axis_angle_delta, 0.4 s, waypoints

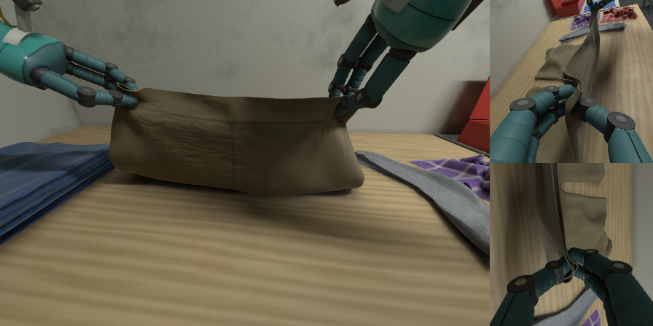R 477 -113 1015, 50 16 -85, 87 -5 50, 0, tips 0 -6 146, 12 4 146, -12 5 148. L 481 222 1017, 30 -82 -49, -94 -18 -29, 0, tips 0 5 146, 12 -4 146, -12 -6 148. Base. Head 5 29. Camera 199 8 1063, 87 7 -49, 9 -100 0

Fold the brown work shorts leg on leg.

right position: -0.4 0.0 -0.4; rotation: -0.09 1.00 0.00 0.5; thumb: 0.0 3.2 -2.2; index: 0.0 -2.3 -1.4; middle: 0.0 -2.8 -1.7
left position: -0.4 0.1 -0.4; rotation: 0.71 0.07 -0.70 0.7; thumb: 0.0 -3.2 -2.2; index: 0.0 2.4 -1.4; middle: 0.0 2.8 -1.7
head: 0.1 0.8
